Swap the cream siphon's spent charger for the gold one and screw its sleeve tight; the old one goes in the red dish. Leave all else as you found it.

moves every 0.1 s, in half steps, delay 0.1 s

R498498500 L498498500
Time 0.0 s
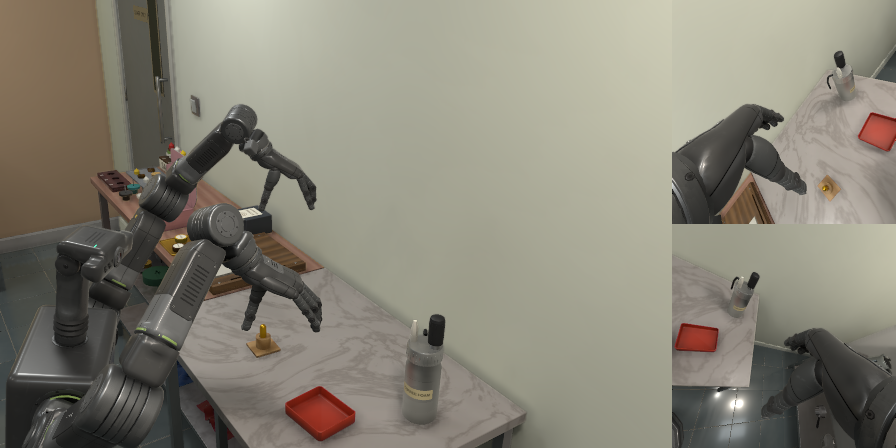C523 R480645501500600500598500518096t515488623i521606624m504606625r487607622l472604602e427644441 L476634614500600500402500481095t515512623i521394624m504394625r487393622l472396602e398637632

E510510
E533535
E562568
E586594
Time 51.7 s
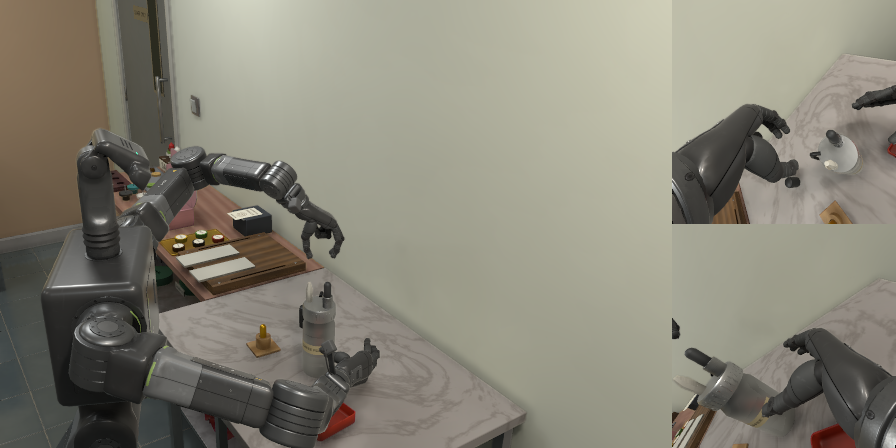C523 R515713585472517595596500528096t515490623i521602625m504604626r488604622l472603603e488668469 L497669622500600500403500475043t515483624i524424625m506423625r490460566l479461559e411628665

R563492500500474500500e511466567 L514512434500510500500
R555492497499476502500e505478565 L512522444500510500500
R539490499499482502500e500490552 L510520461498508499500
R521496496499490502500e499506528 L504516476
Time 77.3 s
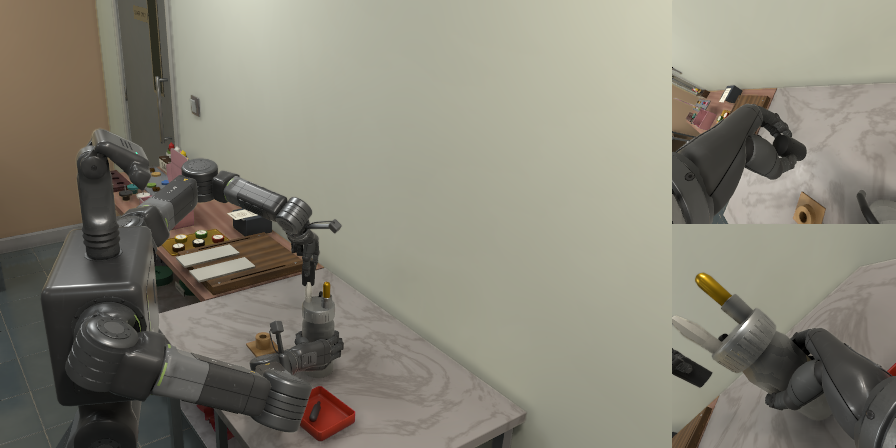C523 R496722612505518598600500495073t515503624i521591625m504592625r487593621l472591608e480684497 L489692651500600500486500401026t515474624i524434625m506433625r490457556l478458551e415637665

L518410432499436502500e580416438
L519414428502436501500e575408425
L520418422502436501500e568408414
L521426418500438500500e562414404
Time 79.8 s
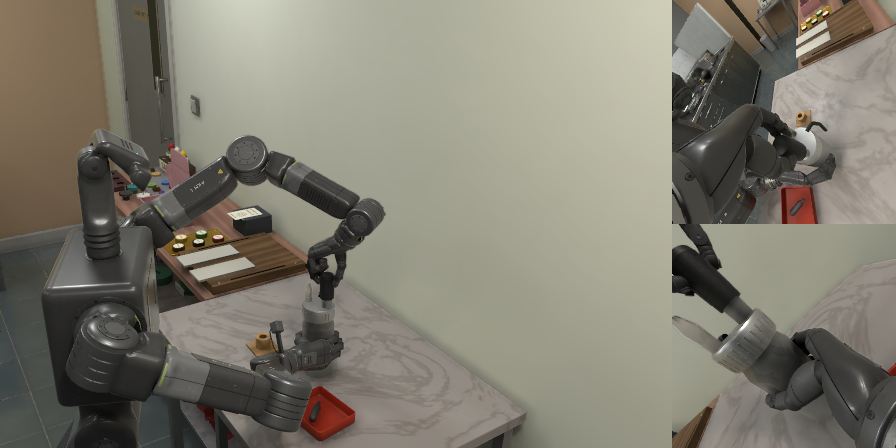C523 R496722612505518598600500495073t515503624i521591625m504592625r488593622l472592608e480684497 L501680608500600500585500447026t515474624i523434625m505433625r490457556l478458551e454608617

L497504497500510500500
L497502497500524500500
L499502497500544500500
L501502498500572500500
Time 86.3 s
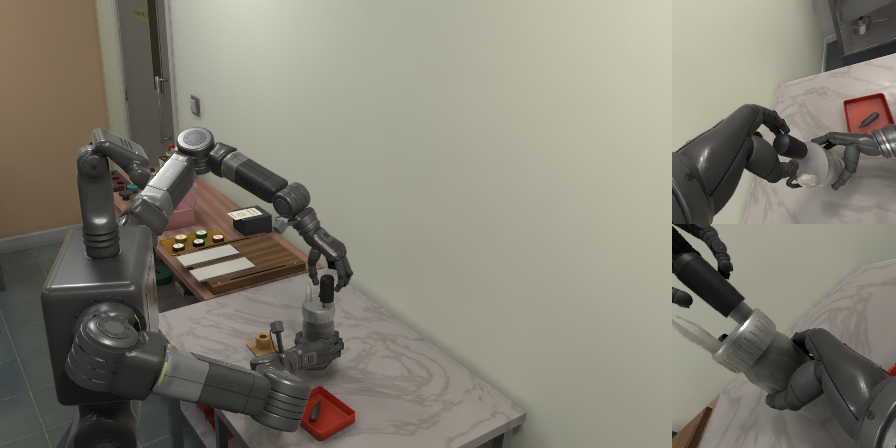C523 R496722612505518598600500495073t515503624i521591625m504592625r488593622l473592608e480684497 L501682608500600500405499531043t515483624i524424625m507424625r490460566l478461560e415615659

L501496498500408500500e543522490
L501496498501398498500
L502496496501392498500
L500498496502388501500
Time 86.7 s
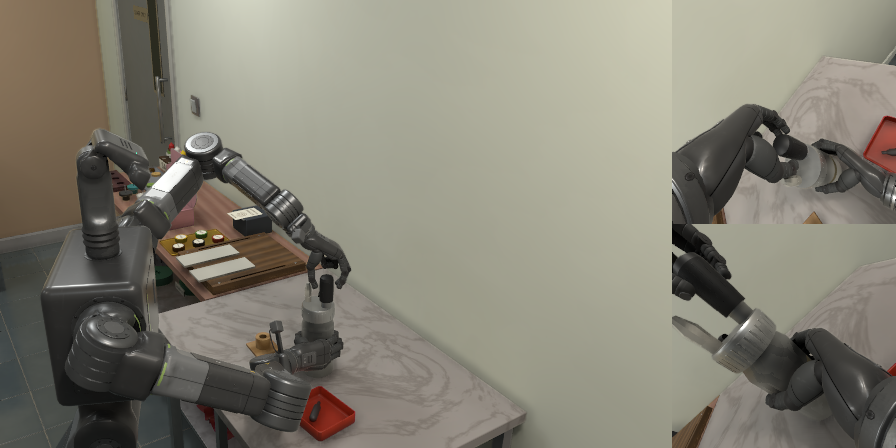C523 R495722612505518598600500495073t515503624i521591625m504592625r488593622l473592608e480684497 L501682608500600500404499471043t515483624i524424625m507424625r490460566l478461560e422617656

L500498496502386501500e582468424
L499498497502388501500
Rt500533497r500496500l500498501 L499498497502388501500e568486424
L496498498499388502500e561490426
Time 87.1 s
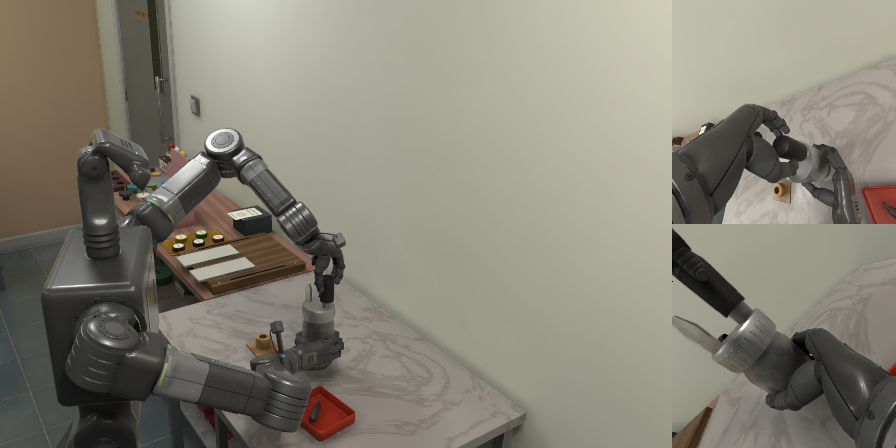C523 R496722612505518598600500495073t515503624i521591625m504592625r488593622l473592608e480684497 L501682608500600500453500412043t515483624i524424625m507424625r490460566l478461560e438611642

L497498497500386500500
L497496497500388500500e549512445
L497500497500390500500
L499498497500404500500e529510462
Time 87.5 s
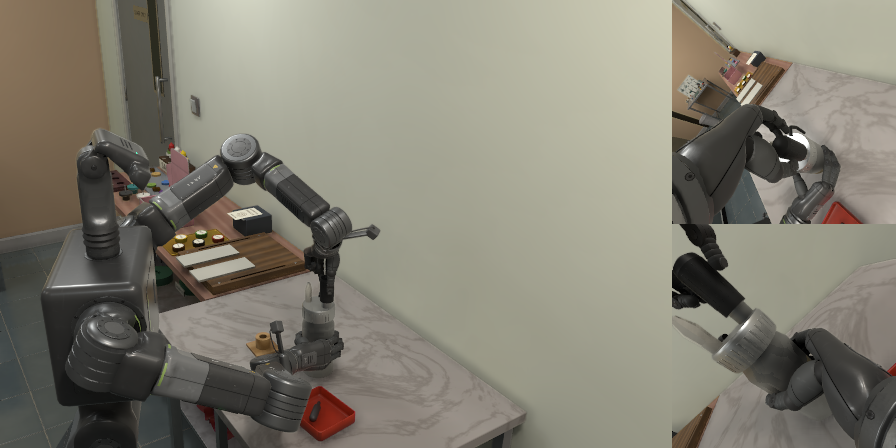C523 R496722612505518598600500495073t515503624i521591625m504592625r488593622l472592608e480684497 L501682608500600500529500404043t515483624i524424625m507424625r490460566l478461560e449611629

L499498497502424501500e521502465
L499496497502438501500e512484460
L497498497500444500500e509466443
L499496497498462499500e502464449
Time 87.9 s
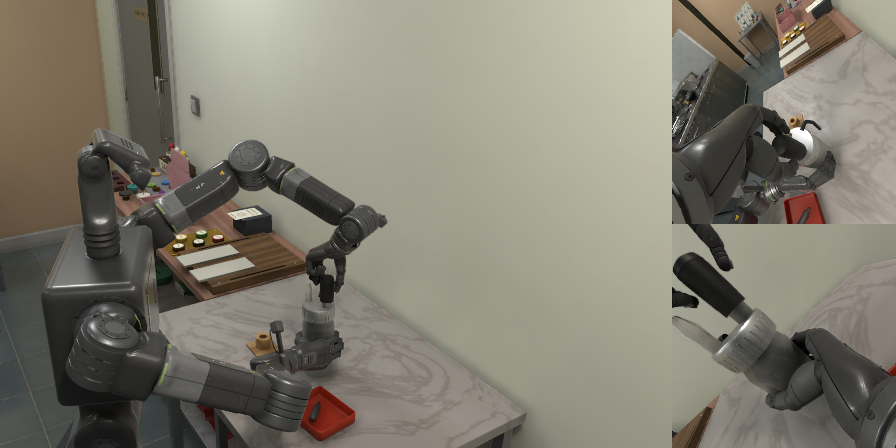C523 R496722612505518598600500495073t515503624i521591625m504592625r488593622l472592608e480684497 L501682608499600501577501436043t515483624i524424625m507424625r490460566l478461560e454612622

hold
L499498497500498500500
hold
hold
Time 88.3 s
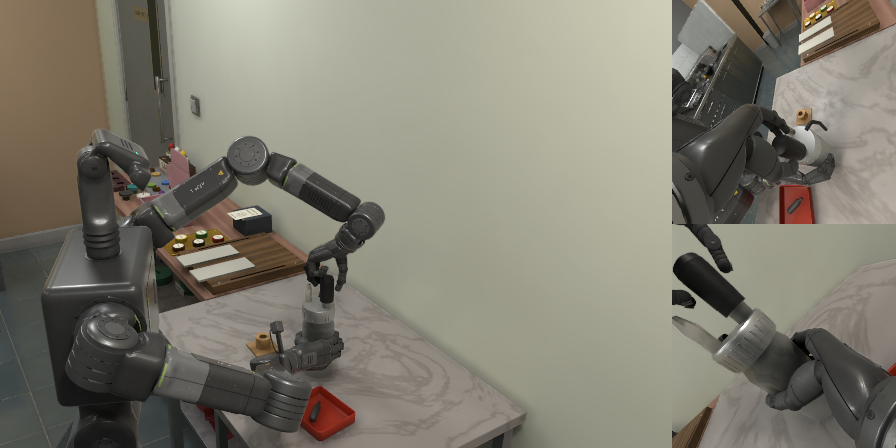C523 R496722612505518598600500495073t515503624i521591625m504592625r488593622l472592608e480684497 L501682608500600500587500450043t515483624i524424625m507424625r490460566l478461560e454607615

L496498498500502500500t500495500i500505500m500504500
L497498497500508500500
L497496497500522500500i500505500m500504500e496504514
L497496497500540500500t500497500i500505500m500504500
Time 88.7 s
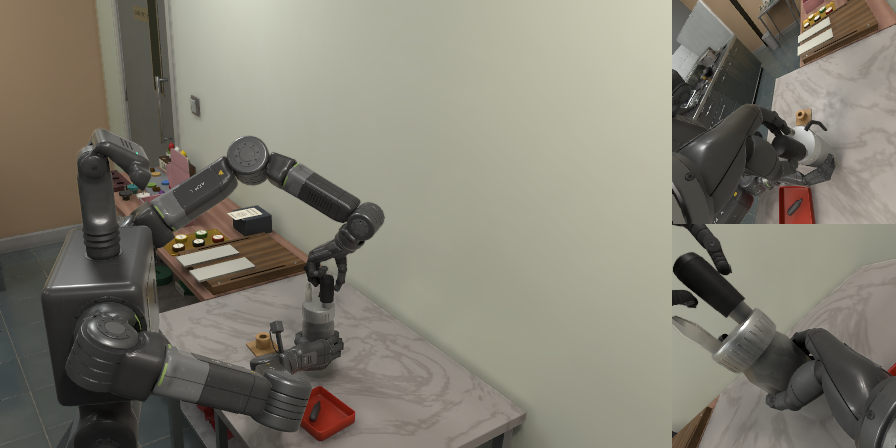C523 R496722612505518598600500495073t515503624i521591625m504592625r488593622l472592608e480684497 L501682608500600500586500448037t515479624i524427625m507427625r490460566l478461560e454607615

L496498498500568500500t500497500i500505500m500504500
L499498497500594500500t500497500i500505500m500504500
L497498497500608500500t499502500i500505500m500504500
L497498497500612500500i500501500m500504500e462494560
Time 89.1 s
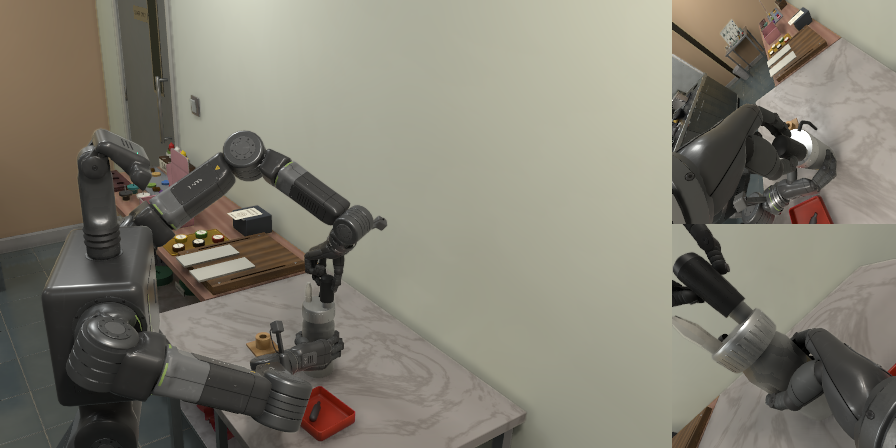C523 R496722612505518598600500495073t515503624i521591625m504592625r488593622l472592608e480684497 L501682608500600500555500417030t516478624i524433626m507431625r490460566l478461560e451604619

L497498497500612500500t500494499i500503499m500501499r500500499l501500499e459514583
L497500497500612500500t500485497i499505498m500503498r500500497l501500497e453528593
L499498497500612500500t501480496i499508498m499505498e444530594
L498498499500612500500r500500497
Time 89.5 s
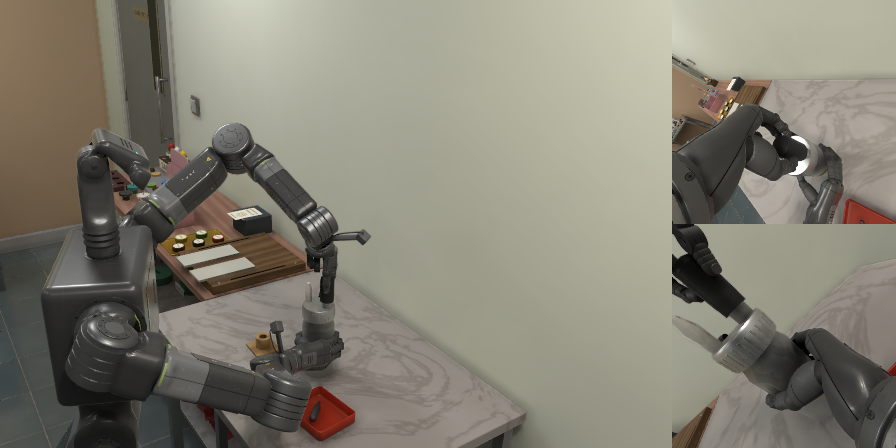C523 R496722612505518598600500495073t515503624i521591625m504592625r488593622l472592608e480684497 L501682608499600500480500402029t516477624i524434625m507433625r490460565l479461559e442605633

L498498499498612499500t500483496i499510498m500507498r500500497l501499497
L496498498498614499500e419552590
L498498499498612499500i498510497r500500497
L497500501500610500500r500500497l500500498
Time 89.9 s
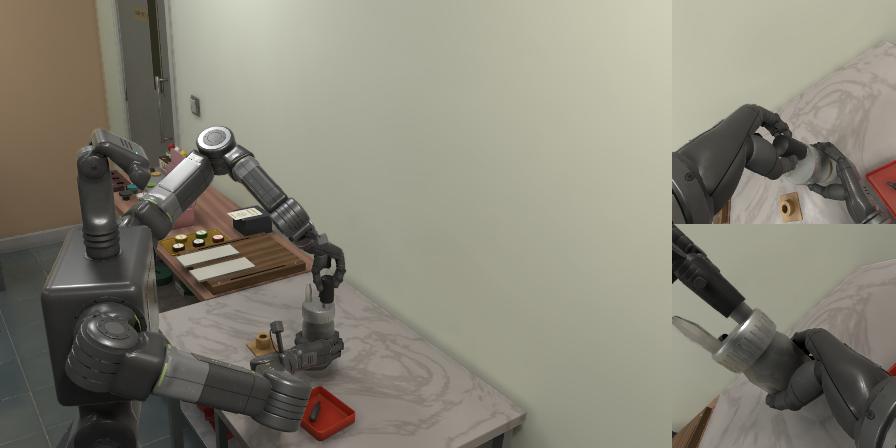C523 R496722612505518598600500495073t515503624i521591625m504592625r488593622l472592608e480684497 L501682608499600500416499445027t516476624i525434626m507433625r490460561l479460555e428613651

L498498499500602500500
L498498499498594499500r500499497l500500498
L498498499498586499500
L500498500498584499500
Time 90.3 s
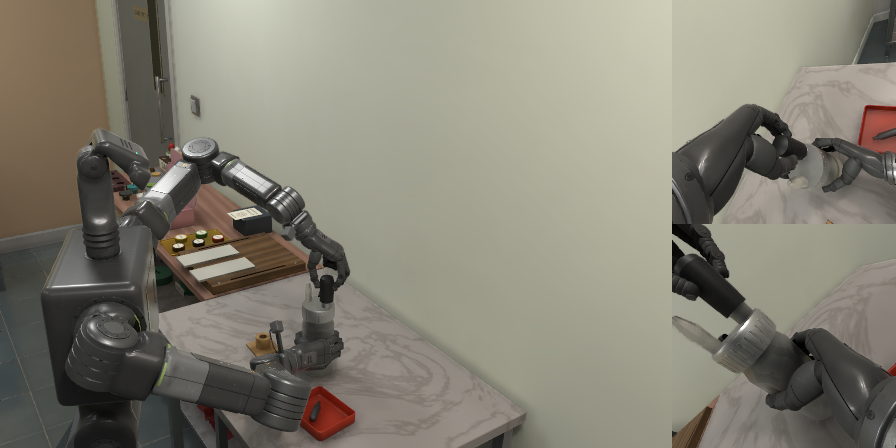C523 R496722612505518598600500495073t515503624i521591625m504592625r488593622l472592608e480684497 L501682608499600501401499514027t516476624i524433626m507433625r490460558l479460553e417623661

L500498500498582499500r499499499l500499499e506552511
L500500500497588501500e520566508
L497500501499592502500
L498500499499598502500r500499499l500499499
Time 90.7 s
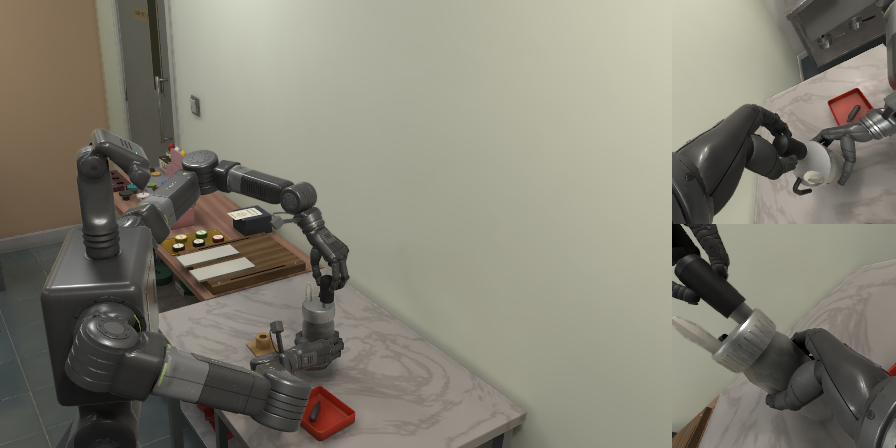C523 R496722612505518598600500495073t515503624i521591625m504592625r488593622l472592608e480684497 L501682608500600501426500567027t516476624i524433625m507433625r490458557l479459552e417633664

L499500497499606502500
L499500497498610504500e580512458
L499498497498614504500
L498498499499612502500
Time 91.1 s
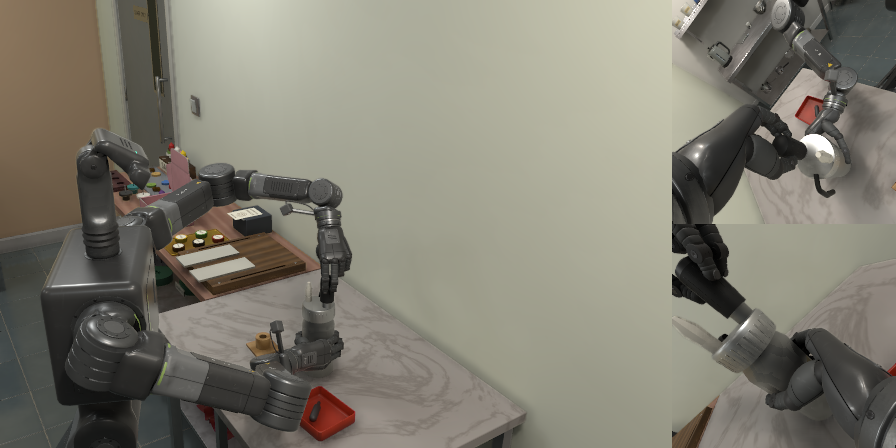C523 R496722612505518598600500495073t515503624i521591625m504592625r488593622l472592608e480685497 L501683608500600501498499600027t516476624i524434625m507433625r490458556l478458551e434638656

L498498499499614502500e588502430
L498498499499614502500
L499498497501614503500e571486423
L498500495501610503500e558460424
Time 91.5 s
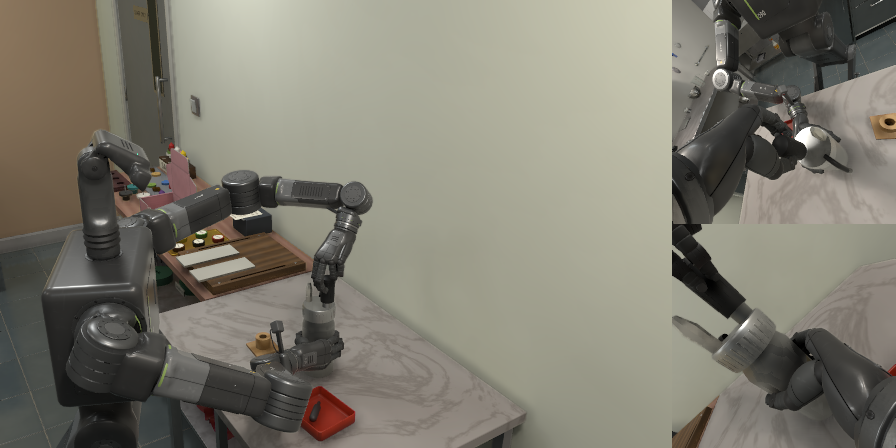C523 R496722612505518598600500495073t515503624i521591625m504592625r488593622l472592608e480685497 L501683608501600500562499578027t516476624i524434625m507432625r490458556l478458551e446638646

L499498497502606501500e542426424
L499498497502606501500e528420427
L499498497502608501500e517432438
L497498497502598501500
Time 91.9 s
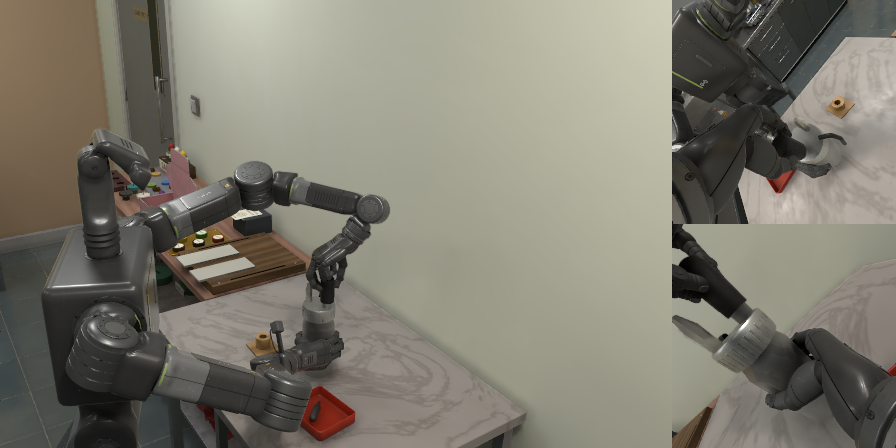C523 R496722612505518598600500495073t515503624i521591625m504592625r488593622l472592608e480684497 L501683608500600500599500515027t515476624i524434625m507432625r490458556l478458551e455627632

L499498497499560502500e504480480
hold
L499498497500502500500
hold
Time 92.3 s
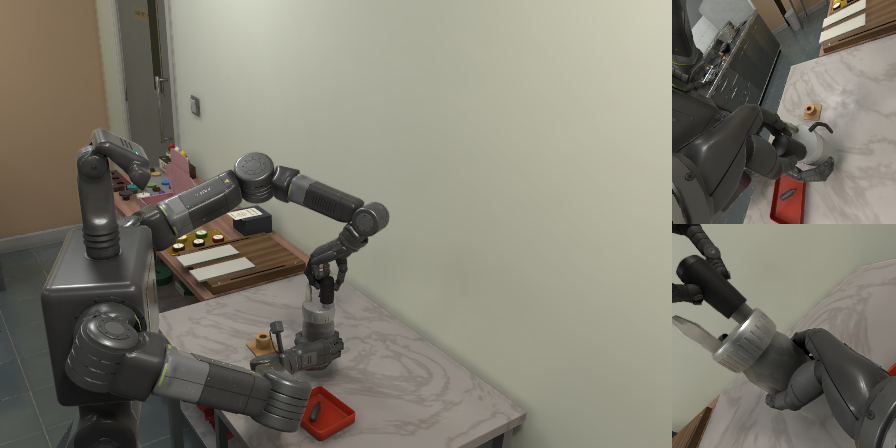C523 R496722612505518598600500495073t515503624i521591625m504592625r488593622l472592608e480684497 L501683608499600500595501469027t515476624i524434625m507432625r490458556l478458551e456621626

Lt502485497i499508498m499507498r500499500
Lt501493499i499504499m500503499
L499498497500496500500t500501500i500499500m501500500r500501500
L499498497500494500500m501499500r500501500
L499498497500490500500t500502500i500498500m500498500
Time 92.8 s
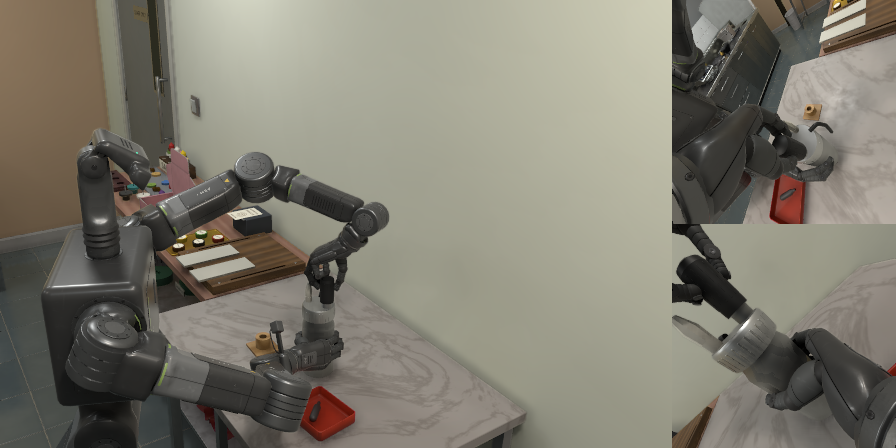C523 R496722612505518598600500495073t515503624i521591625m504592625r488593622l472592608e480684497 L501683608500600500595500470029t515477624i524433626m507432625r490457556l478458551e456621626

L499498497500480500500t500502500i500498500m500498500
L498498499500466500500t500504500i500496500m500496500
L498498499500440500500t500505500i500493500m499493500r500500503l500501503e495510513
L497498497501412498500t500503500m499495500r500501503
